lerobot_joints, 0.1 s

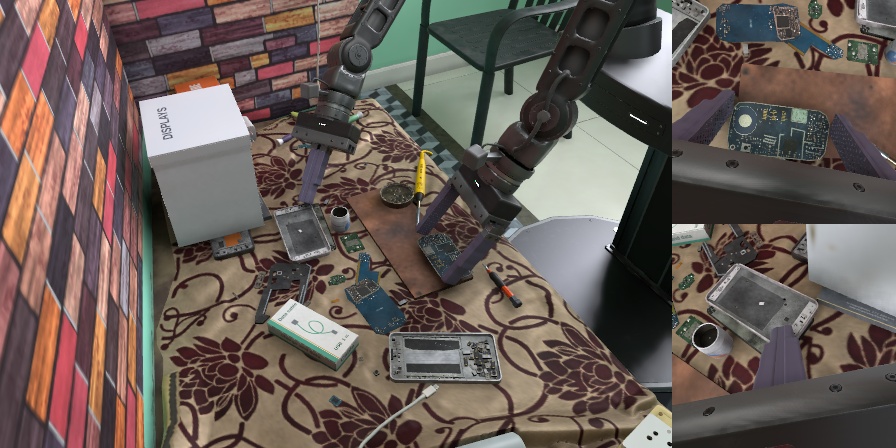R joints 26 66 30 76 -25 14 -43, 745 -105 27, 55 46 -70, 65 -76 0, 0. L joints -40 53 -42 114 -44 -13 52, 606 122 35, 55 -8 -83, -14 -99 0, 104. Torso joints 500. Camera 969 666 675, -25 -70 -67, -92 38 -5
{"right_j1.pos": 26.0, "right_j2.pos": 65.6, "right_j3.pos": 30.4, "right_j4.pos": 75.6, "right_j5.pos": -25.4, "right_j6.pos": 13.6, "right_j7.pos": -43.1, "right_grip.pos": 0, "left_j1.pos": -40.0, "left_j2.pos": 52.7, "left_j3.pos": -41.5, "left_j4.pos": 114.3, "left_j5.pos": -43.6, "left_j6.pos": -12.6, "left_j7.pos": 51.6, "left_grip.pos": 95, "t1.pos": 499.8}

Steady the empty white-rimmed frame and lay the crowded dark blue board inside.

{"right_j1.pos": 25.8, "right_j2.pos": 65.8, "right_j3.pos": 30.2, "right_j4.pos": 75.4, "right_j5.pos": -25.4, "right_j6.pos": 13.8, "right_j7.pos": -43.0, "right_grip.pos": 0, "left_j1.pos": -36.0, "left_j2.pos": 47.4, "left_j3.pos": -34.7, "left_j4.pos": 110.7, "left_j5.pos": -48.3, "left_j6.pos": -4.3, "left_j7.pos": 52.2, "left_grip.pos": 85, "t1.pos": 499.6}
